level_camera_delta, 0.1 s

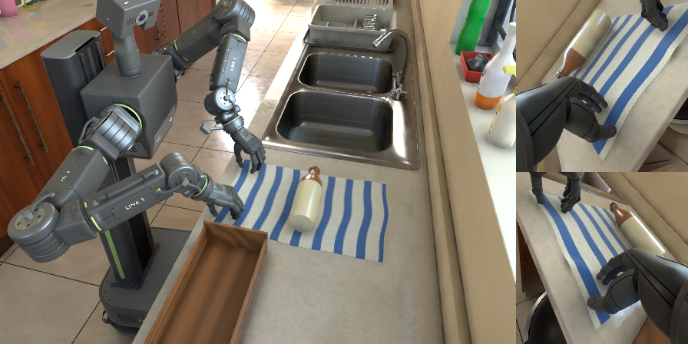R -88 709 725, -3 99 11, 96 0 27, 29, tips 13 18 105, 17 61 105, 3 60 105, -11 61 102, -23 63 92. L -33 710 908, 0 100 0, -83 0 56, 29, tips 12 -19 104, 18 -61 106, 3 -60 105, -10 -61 102, -23 -63 92. Base. Camera 723, 0 63 78, 100 0 0

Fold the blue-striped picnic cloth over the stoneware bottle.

R501502500500500501501t500502500i500499500m500500501r500498500l500498500 L501502499500500500499t500499500i500502500m500501500r500502500l500501500 B500500500
